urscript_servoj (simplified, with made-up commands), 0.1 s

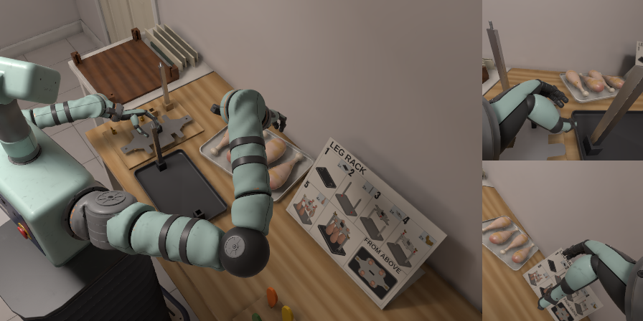R joints 73 94 -43 118 -122 95 -162, 436 -316 449, 0 0 -100, 100 0 0, 81, tips 13 -10 103, 18 89 104, 3 90 105. L joints 8 46 -22 105 84 -39 43, 439 184 118, 0 -80 -60, -100 -1 2, 32, tips 13 -17 105, 20 -62 106, 6 -62 105. Torso joints 351. Base. Camera -155 -769 1262, 47 43 -77, 67 -75 0
right: servoj([1.2759, 1.6345, -0.7455, 2.0610, -2.1346, 1.6631, -2.8305])
right: rq_move(0)
right: set_thumb([0.013, -0.010, 0.103])
right: set_index([0.018, 0.089, 0.104])
right: set_middle([0.003, 0.090, 0.105])
left: servoj([0.1360, 0.8078, -0.3902, 1.8271, 1.4658, -0.6851, 0.7423])
left: rq_move(153)
left: set_thumb([0.013, -0.017, 0.105])
left: set_index([0.020, -0.062, 0.106])
left: set_middle([0.006, -0.062, 0.105])
set_torso([0.351])
set_base([0.000, 0.000, 0.0000])

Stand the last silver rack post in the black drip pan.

right: servoj([1.2763, 1.6341, -0.7459, 2.0598, -2.1349, 1.6634, -2.8315])
left: servoj([0.0747, 0.6916, -0.2670, 1.8643, 1.0621, -0.7209, 1.1122])
left: rq_move(152)
left: set_thumb([0.013, -0.016, 0.105])
left: set_index([0.020, -0.062, 0.105])
set_base([0.000, 0.000, -0.0001])
